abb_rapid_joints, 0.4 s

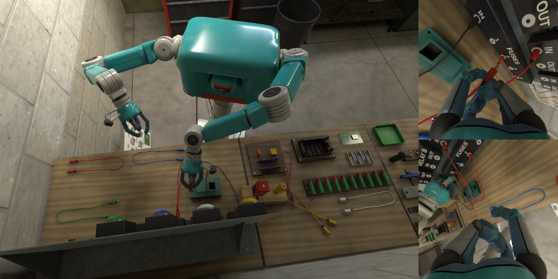R joints 41 73 -8 124 -87 84 25, 432 -281 1109, 43 43 -79, -73 -35 -59, 0, tips 0 22 80, 15 0 123, 0 -7 98, -15 0 123. L joints 115 12 -105 72 -102 61 114, 580 -61 1014, 65 1 -76, 70 36 61, 0, tips 0 -22 80, 12 0 123, 0 8 98, -10 0 122. Torso joints 443. Base. Camera 755 34 1860, -41 -6 -91, -17 98 1
T_ROB_R: MoveAbsJ [41.4,73.1,-7.7,123.8,-86.8,83.6,24.8], vmax, fine, tool0;
T_ROB_R: g_MoveTo 0.0;
T_ROB_R: Set_thumb [0.0,22.2,79.9];
T_ROB_R: Set_index [15.5,0.0,123.3];
T_ROB_R: Set_middle [0.0,-7.5,98.0];
T_ROB_R: Set_ring [-15.1,0.0,123.0];
T_ROB_L: MoveAbsJ [114.8,11.8,-105.0,71.8,-102.4,60.5,114.2], vmax, fine, tool0;
T_ROB_L: g_MoveTo 0.0;
T_ROB_L: Set_thumb [0.0,-21.9,79.8];
T_ROB_L: Set_index [11.6,0.0,123.2];
T_ROB_L: Set_middle [0.0,7.6,98.2];
T_ROB_L: Set_ring [-10.2,0.0,122.2];
Set_torso [442.9];
Set_base [0.0,0.0,0.0];

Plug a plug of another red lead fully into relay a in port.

T_ROB_R: Set_thumb [0.0,23.6,85.4];
T_ROB_R: Set_index [15.4,0.0,123.3];
T_ROB_R: Set_middle [0.0,-17.3,87.3];
T_ROB_R: Set_ring [-14.3,0.0,122.7];
T_ROB_L: MoveAbsJ [104.4,6.9,-107.7,58.4,-104.7,54.7,109.8], vmax, fine, tool0;
T_ROB_L: Set_thumb [0.0,-23.4,85.1];
T_ROB_L: Set_index [-1.4,0.0,116.4];
T_ROB_L: Set_middle [0.0,16.4,87.2];
T_ROB_L: Set_ring [5.2,0.0,113.6];
Set_base [-0.1,0.0,0.0];
